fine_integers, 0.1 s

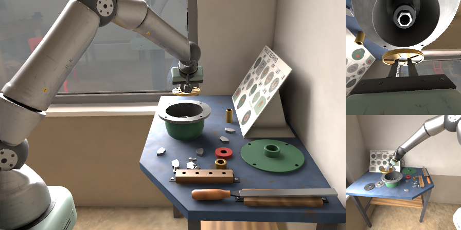R 620 -375 174, 65 9 -76, -12 99 1, 21. Camera -461 -428 553, 91 9 -41, 8 -100 -5
61982,-37530,17385,-1421,24276,705,2143

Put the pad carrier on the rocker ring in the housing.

58425,-37007,14243,-3407,23587,1403,2500
